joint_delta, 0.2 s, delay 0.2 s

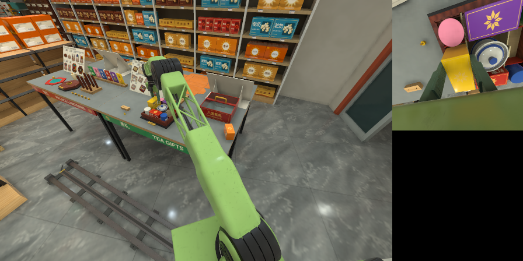R joints -11 62 50 0 68 57, 1118 199 107, 0 0 -100, -72 -70 0, 51. Torso joints 619. Base. Head -16 43. Camera 20 172 746, 70 -20 -69, -28 -96 0

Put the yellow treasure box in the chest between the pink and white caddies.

R501502501507499496497 B500500500
